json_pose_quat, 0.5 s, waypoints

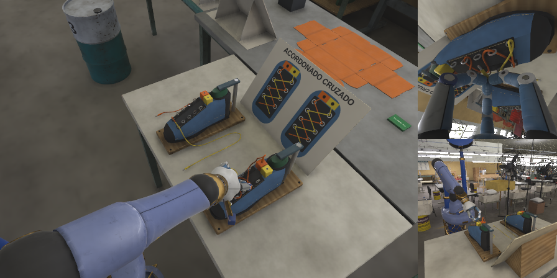R 545 33 134, 57 29 -77, -60 78 -16, 1, tips 0 -10 132, 10 5 133, -4 2 133. Base. Camera 279 -277 856, 31 53 -79, 86 -50 0
{"arm": {"position": [0.545, 0.033, 0.134], "rotation": [0.339, -0.328, 0.881, 0.036], "gripper": 0.001, "thumb": [0.000, -0.010, 0.132], "index": [0.010, 0.005, 0.133], "middle": [-0.004, 0.002, 0.133]}, "base": [0.000, 0.000, 0.000]}

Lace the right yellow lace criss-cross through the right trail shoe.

{"arm": {"position": [0.547, 0.033, 0.131], "rotation": [0.348, -0.318, 0.881, 0.035], "gripper": 0.000, "thumb": [0.000, -0.008, 0.131], "index": [0.007, 0.003, 0.131], "middle": [0.001, 0.000, 0.130]}}
